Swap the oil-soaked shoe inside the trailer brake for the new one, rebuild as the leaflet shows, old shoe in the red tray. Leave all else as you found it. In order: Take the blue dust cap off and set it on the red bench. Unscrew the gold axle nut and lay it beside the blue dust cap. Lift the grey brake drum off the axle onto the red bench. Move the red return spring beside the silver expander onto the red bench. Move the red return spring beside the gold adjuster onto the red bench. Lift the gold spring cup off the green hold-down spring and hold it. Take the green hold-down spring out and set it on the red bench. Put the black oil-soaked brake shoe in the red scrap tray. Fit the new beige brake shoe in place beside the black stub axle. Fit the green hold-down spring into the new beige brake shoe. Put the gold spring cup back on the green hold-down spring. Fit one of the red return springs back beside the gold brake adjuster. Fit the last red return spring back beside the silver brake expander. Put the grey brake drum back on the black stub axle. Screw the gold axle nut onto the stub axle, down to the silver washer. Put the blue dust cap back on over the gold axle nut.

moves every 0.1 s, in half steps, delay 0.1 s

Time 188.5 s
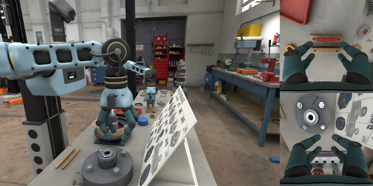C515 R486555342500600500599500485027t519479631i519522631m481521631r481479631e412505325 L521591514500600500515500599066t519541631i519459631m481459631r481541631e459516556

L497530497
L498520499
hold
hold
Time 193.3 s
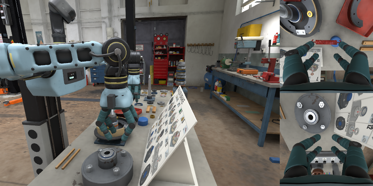C515 R486555342500600500599500485027t519479631i519522631m481521631r481479631e412505325 L492560443500600501515499599061t519538631i519461631m481470631r481529630e478505520

L443514368t500496500i500507500m500499500r500501500
L451546387t500494500i500510500m500503500r500497500
L462582417m500505500r500495500
L478598451i500510499
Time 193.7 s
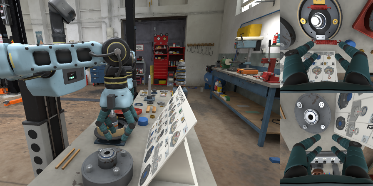C515 R486555342500600500599500485027t519479631i519522631m481521631r481479631e412505325 L484562423500600501514499599060t519538631i519462631m481469631r481531631e479505501

L489592478
L495566493r500499500e497528487
L499538502t500495499i500508499m500499500r500502500
Lt500496499i500506499m500496500r500504500
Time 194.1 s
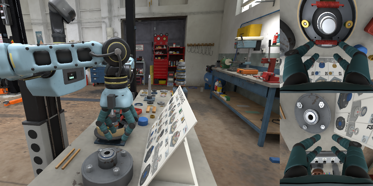C515 R486555342500600500599500485027t519479631i519522631m481521631r481479631e412505325 L482576418500600500514500599060t519538631i519462631m481472631r481528631e478512494

L497506503t500497499i500505499m500495500r500505500
Lt500498500i500504499m500495500r500505500
Lt500495500i500508500m500501500r500499500
Lt500494500i500510500m500504500r500496500
Lt500493500
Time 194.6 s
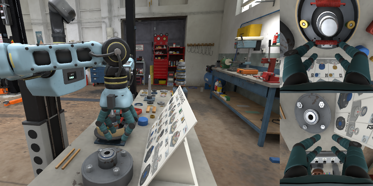C515 R486555342500600500599500485027t519479631i519522631m481521631r481479631e412505325 L482577418500600500514500599061t519538631i519462631m481468631r481532631e478512494

Li500510499
hold
Lt500495500i500509499m500499500r500501500
Lt500496500i500507499m500497500r500503500
Lt500497500i500505500m500495500r500505500
Lt500498500i500504500
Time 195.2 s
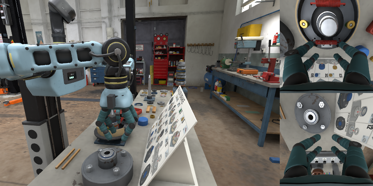C515 R486555342500600500599500485027t519479631i519522631m481521631r481479631e412505325 L482577418500600500514500599060t519538631i519461631m481471631r481529631e478512494

Lt500495500i500508500m500501500r500499500
Lt500494499i500510499m500504499r500496499
hold
L499498504m500503500r500497500
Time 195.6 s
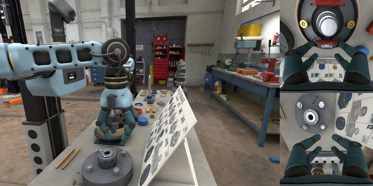C515 R486555342500600500599500485027t519479631i519522631m481521631r481479631e412505325 L482577418500600500514500599060t519538631i519461631m481470630r481530630e478512494

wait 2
Li500509499m500499500r500501500
Lt500496500i500507499m500497500r500503500
Lt500497500i500506499m500496500r500504500
Li500505499m500496500r500504500
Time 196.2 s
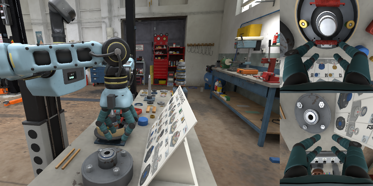C515 R486555342500600500599500485027t519479631i519522631m481521631r481479631e412505325 L482577418500600500514500599060t519538631i519461631m481471630r481529630e478512494

L497500503t500495500i500508499m500501500r500499500
L497510503497500497500t500494500i500510499m500503500r500497500
L498520506t500493500
L498526506497500497500
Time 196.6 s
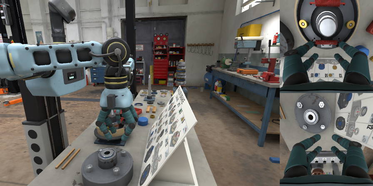C515 R486555342500600500599500485027t519479631i519522631m481521631r481479631e412505325 L482578418500600499514501599061t519538631i519462631m481470630r481530630e478512494

L498526506
L497524503t500494500i500509500m500499500
L499522502t500495500i500508500r500501500
L499516502i500507499m500497500r500503500
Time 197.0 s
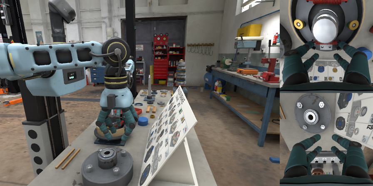C515 R486555342500600500599500485027t519479631i519522631m481521631r481479631e412505325 L482582419501600499514501599060t519538631i519461631m481471630r481528630e478515495

Lt500496499i500506499
Li500507499r500502500
Lt500494499i500510499m500502500r500498500
Lm500503500
